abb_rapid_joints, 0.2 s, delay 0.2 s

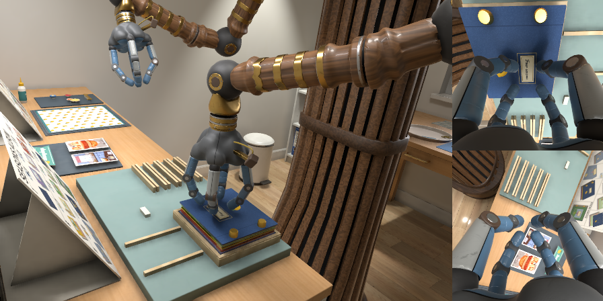R joints 86 25 -69 106 58 -114 26, 525 -375 283, 1 50 -86, 94 -31 -17, 25, tips 0 -23 179, 22 0 179, 0 22 179, -22 0 179. L joints 42 56 -117 98 50 -74 -66, 538 108 104, 0 3 -100, 73 68 2, 52, tips 0 34 178, 35 0 179, 0 -37 179, -37 0 179. Torso joints 620. Base. Camera 979 676 531, -58 -72 -38, -80 59 10
T_ROB_R: MoveAbsJ [86.1,25.0,-68.9,106.3,58.5,-113.9,25.7], vmax, fine, tool0;
T_ROB_R: g_MoveTo 25.3;
T_ROB_R: Set_thumb [0.0,-22.9,179.0];
T_ROB_R: Set_index [21.8,0.3,178.9];
T_ROB_R: Set_middle [-0.2,22.0,178.7];
T_ROB_R: Set_ring [-22.2,0.4,178.7];
T_ROB_L: MoveAbsJ [42.0,56.4,-116.7,98.2,50.3,-74.3,-66.2], vmax, fine, tool0;
T_ROB_L: g_MoveTo 51.9;
T_ROB_L: Set_thumb [0.0,34.4,178.5];
T_ROB_L: Set_index [34.8,-0.1,178.6];
T_ROB_L: Set_middle [-0.1,-37.2,179.4];
T_ROB_L: Set_ring [-37.3,-0.1,179.5];
Set_torso [619.7];
Set_base [0.0,0.0,0.0];

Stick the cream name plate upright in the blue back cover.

T_ROB_R: g_MoveTo 25.4;
T_ROB_R: Set_thumb [0.0,-23.5,179.1];
T_ROB_R: Set_index [21.9,0.8,178.6];
T_ROB_R: Set_middle [-0.2,22.3,178.8];
T_ROB_R: Set_ring [-22.1,0.7,178.6];
T_ROB_L: MoveAbsJ [42.2,56.5,-116.8,98.3,50.4,-74.3,-66.4], vmax, fine, tool0;
T_ROB_L: g_MoveTo 35.4;
T_ROB_L: Set_thumb [0.0,25.2,178.5];
T_ROB_L: Set_index [25.2,-0.1,178.6];
T_ROB_L: Set_middle [-0.1,-26.0,178.5];
T_ROB_L: Set_ring [-25.1,0.0,178.7];
